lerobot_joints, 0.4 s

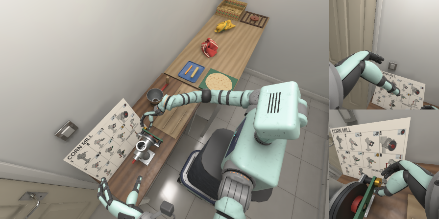R joints 64 12 -40 83 67 -78 109, 532 143 176, -17 76 -62, 96 -1 -27, 39, tips 12 14 105, 18 65 105, 4 65 105. L joints -13 87 72 114 116 -81 100, 370 419 515, 61 -61 -50, -77 -60 -22, 81, tips 13 10 103, 18 -89 104, 3 -89 105. Torso joints 295. Base. Camera 244 391 982, 27 -43 -86, -85 -53 0
{"right_j1.pos": 64.0, "right_j2.pos": 12.3, "right_j3.pos": -39.9, "right_j4.pos": 83.4, "right_j5.pos": 66.9, "right_j6.pos": -77.7, "right_j7.pos": 108.8, "right_grip.pos": 48, "right_thumb_x.pos": 12.4, "right_thumb_y.pos": 13.6, "right_thumb_z.pos": 104.7, "right_index_x.pos": 17.5, "right_index_y.pos": 65.1, "right_index_z.pos": 105.3, "right_middle_x.pos": 3.7, "right_middle_y.pos": 64.9, "right_middle_z.pos": 105.4, "left_j1.pos": -13.4, "left_j2.pos": 87.3, "left_j3.pos": 71.9, "left_j4.pos": 114.1, "left_j5.pos": 116.1, "left_j6.pos": -80.6, "left_j7.pos": 99.6, "left_grip.pos": 100, "left_thumb_x.pos": 12.7, "left_thumb_y.pos": 10.3, "left_thumb_z.pos": 103.3, "left_index_x.pos": 17.8, "left_index_y.pos": -89.0, "left_index_z.pos": 104.3, "left_middle_x.pos": 3.4, "left_middle_y.pos": -89.5, "left_middle_z.pos": 105.3, "t1.pos": 295.4, "forward.pos": 0.0, "left.pos": 0.0, "turn_left.pos": 0.0}

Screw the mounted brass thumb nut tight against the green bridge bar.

{"right_j1.pos": 60.0, "right_j2.pos": 13.0, "right_j3.pos": -42.5, "right_j4.pos": 90.1, "right_j5.pos": 52.0, "right_j6.pos": -71.4, "right_j7.pos": 107.2, "right_grip.pos": 48, "right_thumb_x.pos": 12.3, "right_thumb_y.pos": 13.5, "right_thumb_z.pos": 104.4, "right_index_x.pos": 17.6, "right_index_y.pos": 65.3, "right_index_z.pos": 105.4, "right_middle_x.pos": 3.7, "right_middle_y.pos": 65.1, "right_middle_z.pos": 105.3, "left_j1.pos": -13.4, "left_j2.pos": 87.3, "left_j3.pos": 71.9, "left_j4.pos": 114.2, "left_j5.pos": 116.2, "left_j6.pos": -80.7, "left_j7.pos": 99.7, "left_grip.pos": 100, "left_thumb_x.pos": 12.7, "left_thumb_y.pos": 10.2, "left_thumb_z.pos": 103.3, "left_index_x.pos": 17.8, "left_index_y.pos": -89.0, "left_index_z.pos": 104.3, "left_middle_x.pos": 3.4, "left_middle_y.pos": -89.4, "left_middle_z.pos": 105.3, "t1.pos": 295.4, "forward.pos": 0.0, "left.pos": 0.0, "turn_left.pos": 0.0}
